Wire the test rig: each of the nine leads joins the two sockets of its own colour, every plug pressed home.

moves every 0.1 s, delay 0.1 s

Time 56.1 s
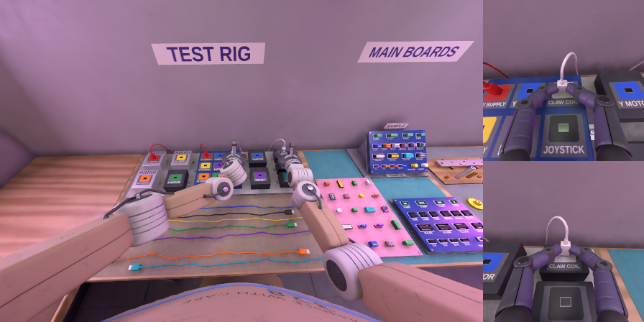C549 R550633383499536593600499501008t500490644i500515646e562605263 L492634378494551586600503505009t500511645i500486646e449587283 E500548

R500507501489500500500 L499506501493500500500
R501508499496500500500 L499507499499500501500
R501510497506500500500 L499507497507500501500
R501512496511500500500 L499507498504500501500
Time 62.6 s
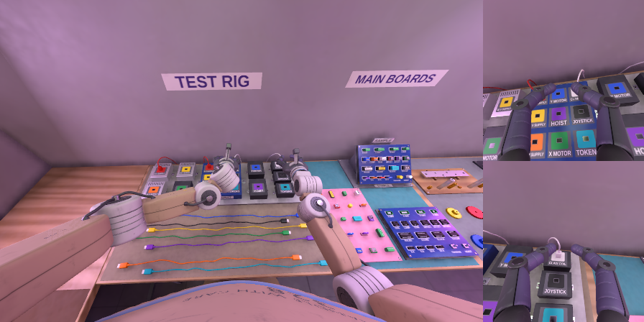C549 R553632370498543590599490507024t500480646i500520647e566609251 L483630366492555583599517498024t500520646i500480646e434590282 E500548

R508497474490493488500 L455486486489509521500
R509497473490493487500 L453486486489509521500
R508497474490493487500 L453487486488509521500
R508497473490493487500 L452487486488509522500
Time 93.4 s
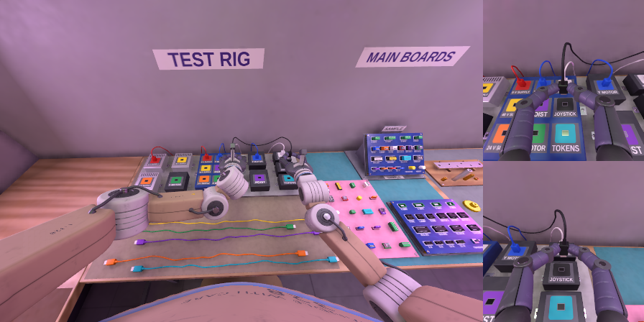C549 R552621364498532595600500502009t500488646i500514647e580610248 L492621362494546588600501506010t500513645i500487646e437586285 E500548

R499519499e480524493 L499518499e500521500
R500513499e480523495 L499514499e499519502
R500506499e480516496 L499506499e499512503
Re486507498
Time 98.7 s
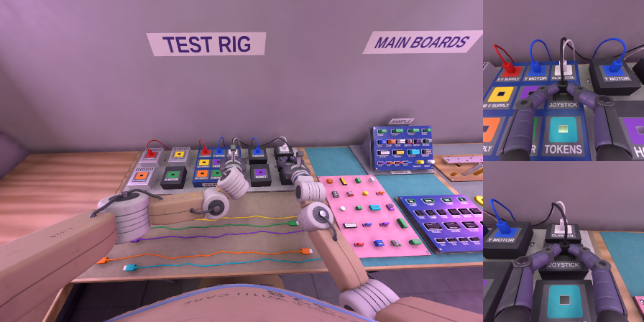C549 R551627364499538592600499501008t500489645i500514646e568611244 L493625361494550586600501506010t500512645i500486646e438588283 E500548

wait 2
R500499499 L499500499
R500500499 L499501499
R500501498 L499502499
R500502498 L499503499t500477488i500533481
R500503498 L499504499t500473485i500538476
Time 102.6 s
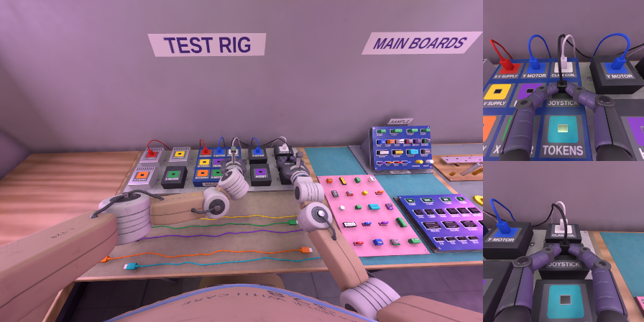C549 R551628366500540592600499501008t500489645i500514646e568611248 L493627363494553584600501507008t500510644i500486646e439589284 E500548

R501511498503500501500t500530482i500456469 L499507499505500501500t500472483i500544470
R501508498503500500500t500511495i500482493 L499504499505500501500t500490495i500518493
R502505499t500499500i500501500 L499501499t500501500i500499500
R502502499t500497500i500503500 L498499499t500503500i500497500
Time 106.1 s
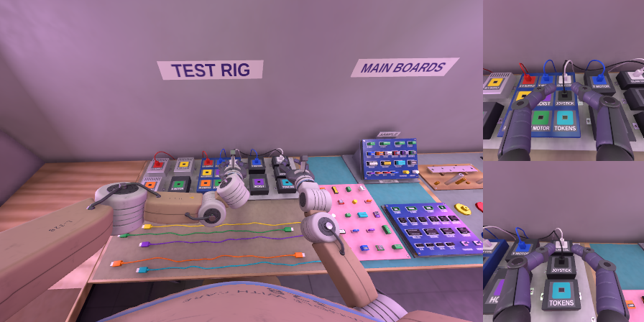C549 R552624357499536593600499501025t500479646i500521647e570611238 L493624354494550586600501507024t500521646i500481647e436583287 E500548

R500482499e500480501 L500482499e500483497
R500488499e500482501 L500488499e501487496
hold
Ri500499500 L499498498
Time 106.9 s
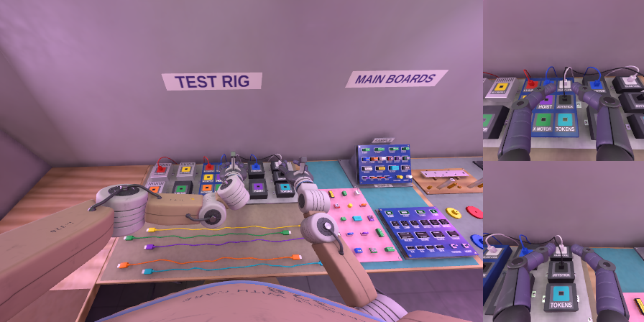C549 R552626357499536593600499501024t500479646i500520647e570612238 L493625354494550586600501507024t500521646i500481647e436585286 E500548

R511495486494497494500 L489497496496502502500
R519493478490495490500 L481496494492503504500
R527491472486494486500 L475495492489504506500
R532489467483493484500 L470494491488505507500
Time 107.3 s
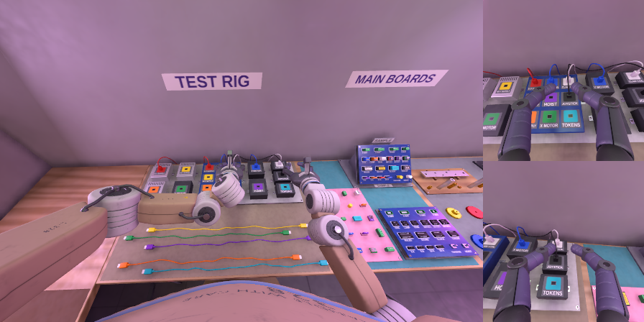C549 R558624350499546589599488507024t500479646i500520647e578612235 L487625353494557582600506503024t500521646i500481647e427587285 E500548

R532490465482492483500 L469495491487506507500
R528496467483492484500 L468499490487507509500
R523502470483492484500 L467504486488509511500
R514512474485491485500 L466511481490512513500
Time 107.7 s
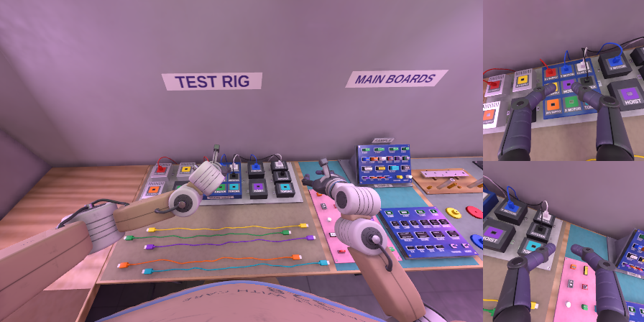C549 R571623336503566575592469524024t500479646i500520647e594609236 L473625348494572570598518490024t500521646i500480647e419595275 E500548

R507521478486489487500 L465518478491514516500
R500525480487488488500 L464522475492516517500
R498527481487489488500 L464524473492517517500
R499528481488489488500 L464525473491517517500
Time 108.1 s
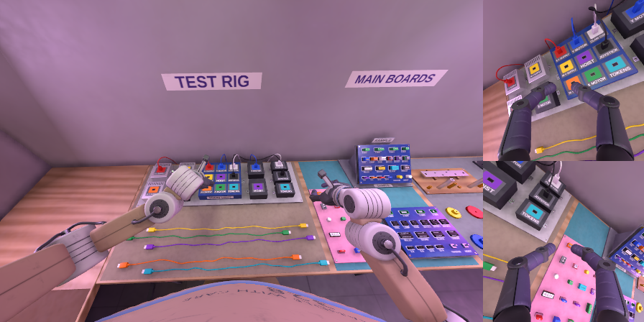C549 R574633327507579561578458546024t500479646i500520647e597608234 L458634338491579561586537465024t500521646i500480647e409600262 E500548

R498528482488488489500 L466524474491517517500
R498527480488488489500 L467524472491517517500
R498523479488489490500 L470521471490516516500
R499517477488489491500 L476516468488513514500
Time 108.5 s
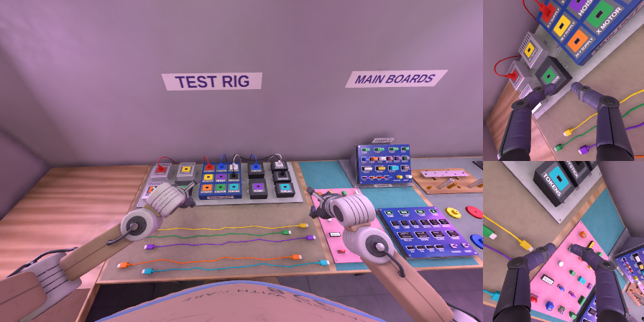C549 R574645318512587548561456566024t500479646i500520647e601607234 L443645326485584553563549440024t500521646i500480647e401602250 E500548

R499513474487488492500 L480513464487511512500
R500510472487488492500 L484511462486510510500
R500508471488488493500 L487509461485509510500
R500508471487488493500 L488509460484509510500
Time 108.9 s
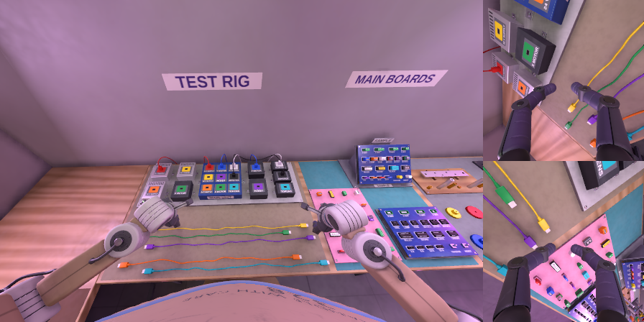C549 R574651308516592535544462581024t500479646i500520647e602607232 L436650313479589541545545423024t500521646i500480647e399603242 E500548

R500508471487488493500 L487509461484509510500
R500508471487488493500 L487509461484508510500
R500508471487488492500 L487509461484508510500
R500507471488488492500 L488509461485509509500
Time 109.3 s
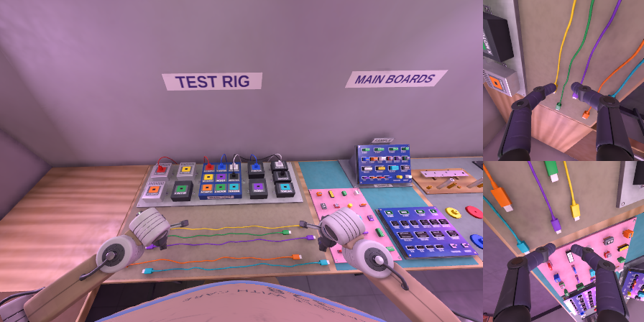C549 R575655295521596520524475594024t500479646i500520647e602606230 L430655295470593522527530409024t500521646i500480647e398604235 E500548

R500507471488488493500 L488509461484509509500
R500507472488489494500 L488509463485508509500
R500507474489490494500 L489508465486508509500
R500505481491493495500 L492506474490506507500
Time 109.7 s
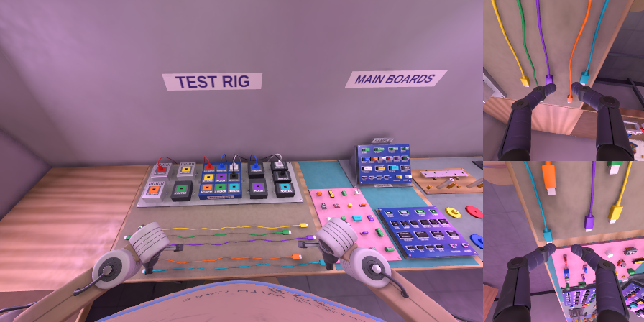C549 R575659282530595507503492600024t500479646i500520647e604606228 L424660276458591504509509401024t500521646i500480647e397603229 E500548

R500503487494495496500 L495504483493503504500
R500501493 L497501491496501502500
hold
hold
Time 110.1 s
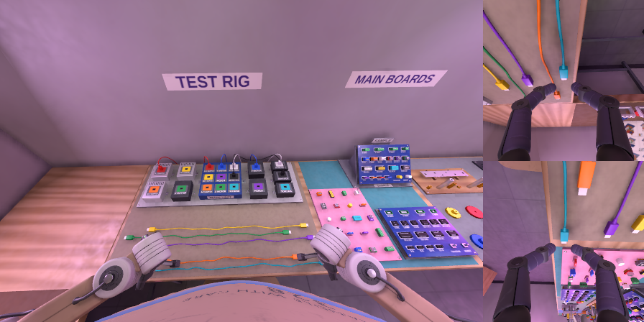C549 R575661277535594502496499600024t500479646i500520647e604606228 L421661270453588498504500400024t500521646i500480647e397603228 E500548

hold
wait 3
R500500500 L501499500
hold
hold
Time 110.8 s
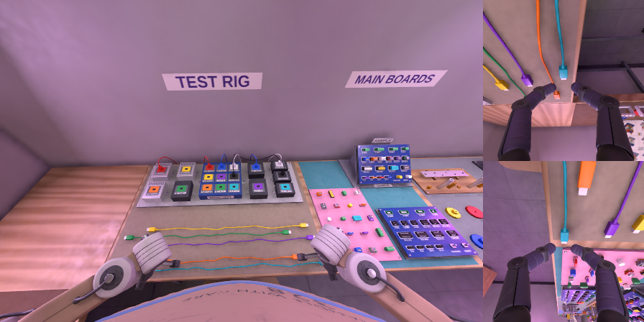C549 R575661277534594502496499600024t500479646i500520647e603606228 L422661270453588498504500400024t500521646i500480647e397604228 E500548

hold
R500502499 L501502499
R500506499499499500500 L501506499
R499510500 L501510499
R499512500 L501513500500499500500
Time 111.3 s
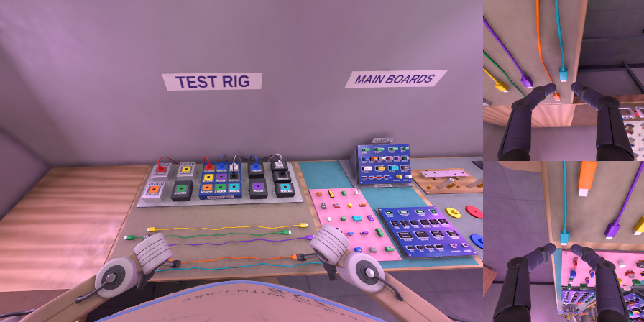C549 R575663277534594501495500600024t500479646i500520647e602606228 L422663270453588498505500400024t500521646i500480647e398604229 E500548

R499512500 L502512500
R500510499 L501510499
R500507499 L500507499
R500504499t500506500i500495500 L500503499t500495500i500505500
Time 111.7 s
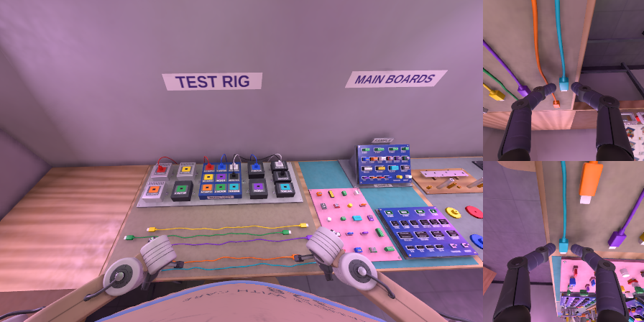C549 R575668277535594501495500600024t500479646i500520647e602607229 L422669270453588497506500400024t500521646i500480647e399604229 E500548

R500501499500500501500 L501501499
R500500499t500506500i500495500 L501501500t500494500i500505500
Rt500506500i500495500 Lt500494499i500505500
Rt500506500i500495500 L500500501t500493499i500505500
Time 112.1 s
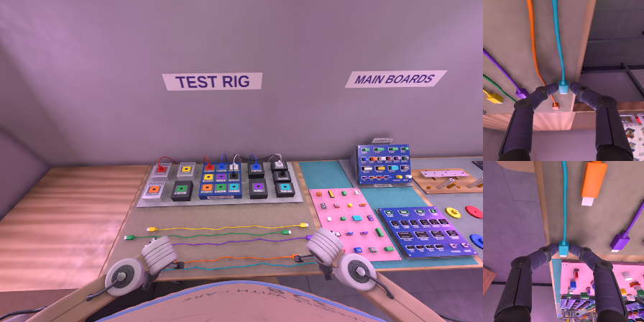C549 R575669277534594501495501600015t500484647i500516647e602607229 L422669270453588497505499400017t500518647i500485647e399605230 E500548

Rt500508497i500489496 Lt500493499i500505500
R500500501t500524487i500467481 L500500501501500500500t500492497i500511496
Rt500536475i500452461 Lt500476487i500533480
R500498500t500537473i500450457 L499499501t500463475i500548460
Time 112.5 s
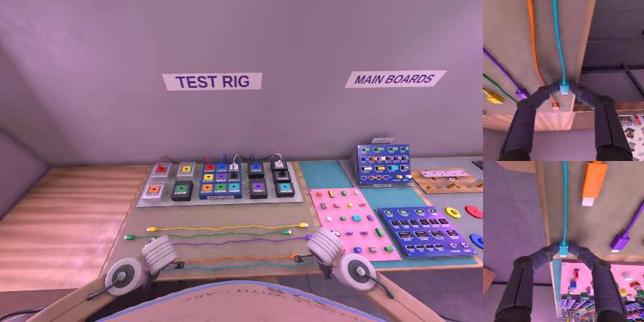C549 R575669278534594501495501600009t500487646i500513647e601607228 L422669270453588497505500400012t500516647i500488647e399605230 E500548

R500496499t500531480i500455466 L499497500t500460471i500551453
R500494499t500525485i500461474 L500494499t500466477i500547461
R500491499t500519490i500467481 L500491498t500472484i500542470
R500488499t500517491i500471484 L500488498t500477488i500536477
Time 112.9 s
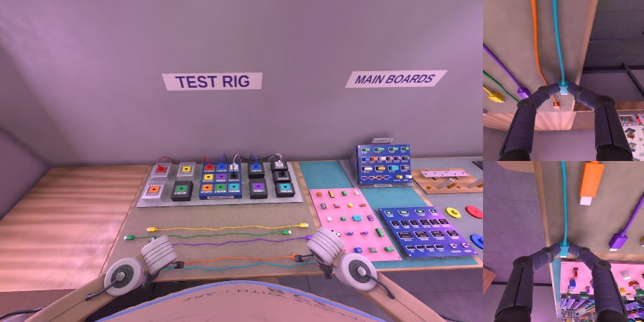C549 R575668277534594501495501600009t500488645i500514646e602607228 L422668270453588498505500400009t500513645i500488646e399604229 E500548

R500489499 L500489499t500483492i500529484
R500493499 L500493500t500482492
R500496499 L500496499
hold
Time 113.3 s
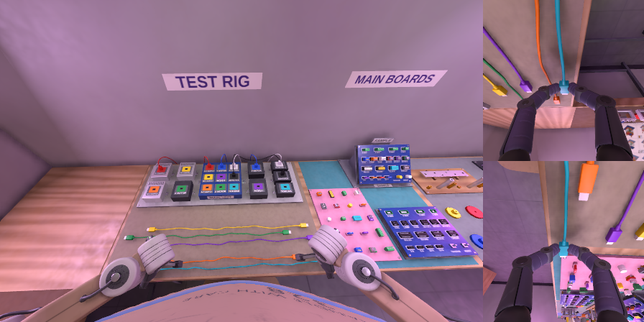C549 R575664277534594501495500600009t500487645i500513646e602606228 L422665270453588498505500400010t500515645i500488646e398604229 E500548

hold
hold
hold
R500496507502500500500 L500496506502499500500
R499492516504500500500 L500492515505499500500
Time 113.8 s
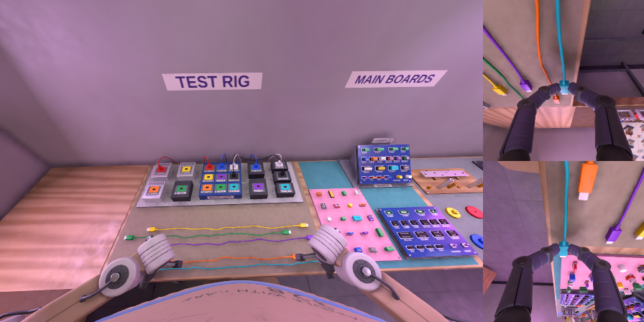C549 R575664279534594502495499600009t500487645i500513646e602607229 L422664271453588498506501400010t500515646i500489646e398604230 E500548

R499487528507501500500 L499487526508499499500
R499484538509502501500 L498483535511499499500
R498481544510502501500 L498481540513498500500
R498479547512503501500 L499480543513498500500
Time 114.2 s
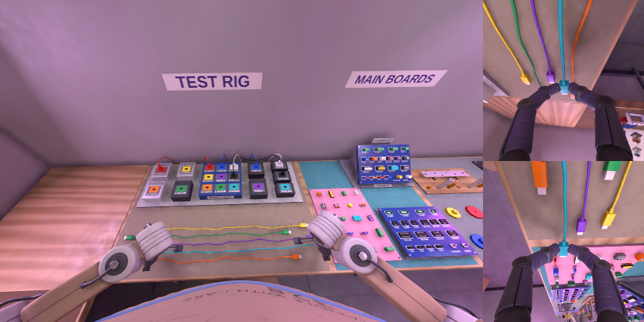C549 R574657295533594513498487599009t500487645i500513646e600607237 L422658286453588511508516402010t500515646i500489646e397603236 E500548

R498479549512503501500 L498479544514498500500
R498480547512502501500t500521490i500469482 L498479542514498500500
R498479548512502501500t500519491i500472484 L498478543514498500500
R499479548512502501500t500523488i500466479 L499479544514498500500
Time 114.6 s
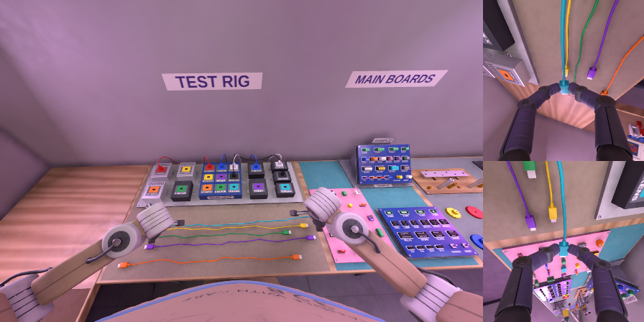C549 R573649317532590528502470595009t500487645i500513646e598605250 L421649306453584527511536407010t500515646i500489646e397601247 E500548

R498479547512503502500t500518491i500471484 L499479543514498499500
R498478546513503503500t500523488i500466479 L500477543514498499500
R498475543514505504500t500526485i500461474 L502475543514496498500
R497472540514507505500t500530482i500457469 L504473543514495496500i500529483
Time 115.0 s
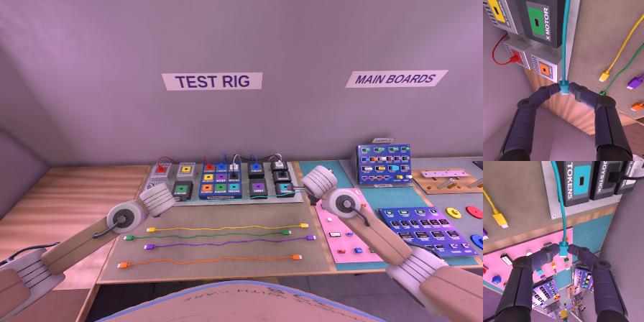C549 R572639337531585542509453588009t500487645i500513646e596602261 L421639326452578541516554417010t500515646i500489646e397597258 E500548

R497471538515508507500t500533479i500454463 L506471542515494494500
R496469537516508508500t500529483i500458470 L508468542516493493500
R496469536516509508500t500523488i500465478 L509468542515492493500t500479490i500531481
R496469535515509508500t500519491i500469483 L509469540514492493500t500475487i500536476
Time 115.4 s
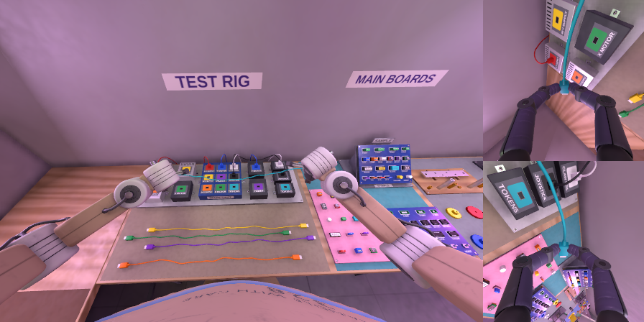C549 R570628353528579555524439576009t500487645i500513646e595598268 L423628343454572551528567431010t500515646i500489646e399593266 E500548

R496472532514509509500t500520490i500469482 L511471537514492492500t500479490i500531481
R495476526514510511500t500518492i500472484 L515475532514492491500t500475487i500536476
R494481515513512515500 L525481522512491488500
R493489503510512518500t500523488i500466479 L534488510509490484500
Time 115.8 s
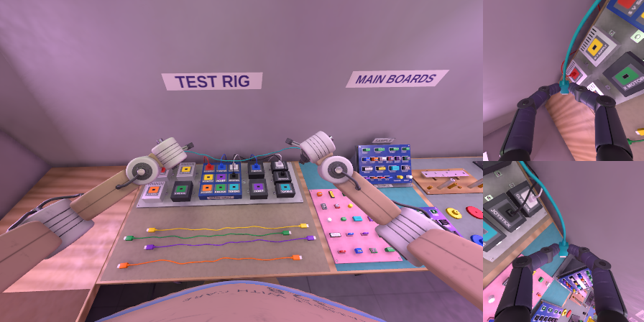C549 R568617366526571566545431556009t500487645i500513646e594593275 L429617359456567559545574451010t500515646i500489646e405587276 E500548

R492494496509513520500t500527485i500462474 L542493502508489482500t500479490i500531481
R491498491508513521500t500531482i500458469 L544497498507489481500
R491499490508513522500t500534478i500454463 L545498497507489481500
R491500490508513522500t500537475i500451458 L545499496507489481500
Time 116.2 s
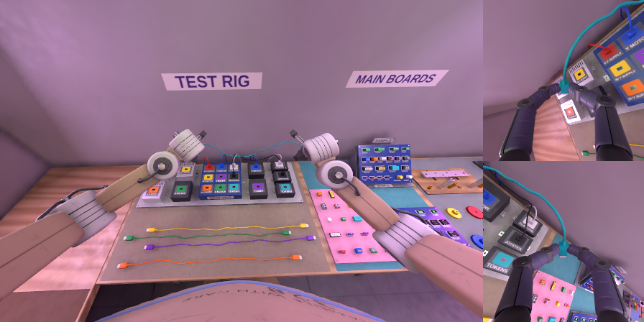C549 R563615364517569571577446534009t500487645i500513646e592596272 L450615360466572561574560471010t500515646i500489646e418587283 E500548

R490503488509512521500t500533479i500454464 L546502494508490480500t500481491i500528483
R490506486510510519500t500536476i500451458 L544505492510491480500
R489512482512508517500t500537474i500449455 L542511486512493481500
R487519478514506516500 L543517481515495482500
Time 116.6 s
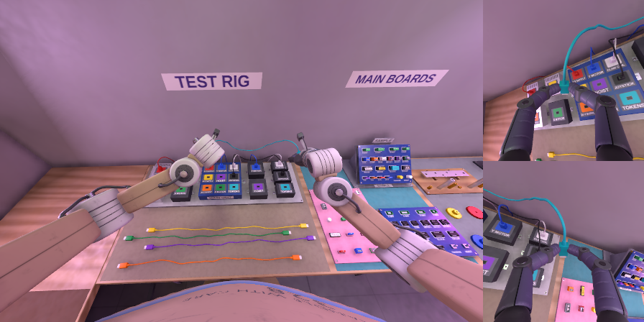C549 R559617360509563577593467516008t500488645i500513646e592600266 L468617358476571566590541488010t500515646i500489646e425587284 E500548

R487523476515504515500 L541522478516495483500t500479490i500531481
R488525476516503514500 L539526478517496483500
R490529479516503513500 L534530480517496483500
R491530484514503511500 L526532485515497485500
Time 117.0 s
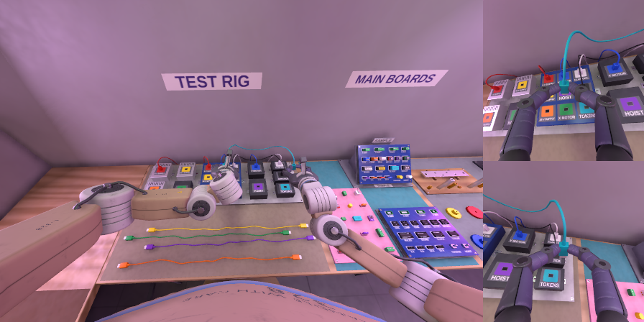C549 R554628351502545589599487505008t500488645i500513646e595606252 L486627350487557581598518503010t500515646i500489646e429584287 E500548

R494525490511502509500t500535476i500451458 L516526491511498489500e525513488
R496518495508500506500t500531481i500455466 L508518495507499492500t500475487i500536476e518516485
R498508498t500525486i500461474 L502509497503499496500t500471484i500540471
R498502499t500520490i500468481 Lt500476488i500535478
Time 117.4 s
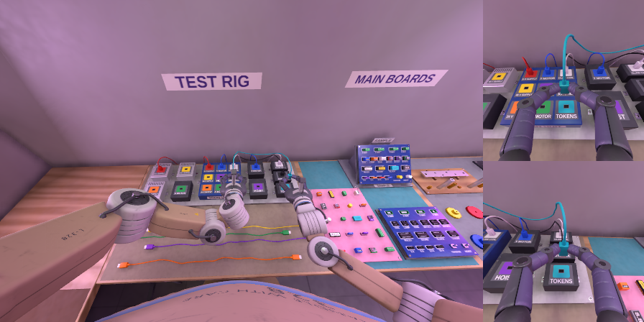C549 R552638347499532595600499501008t500488645i500513646e592609243 L492638348492546589600502507009t500515646i500489646e439587284 E500548

R499499499500500500500t500517492i500472484 Lt500481492i500528484
R499498499t500518492
hold
hold
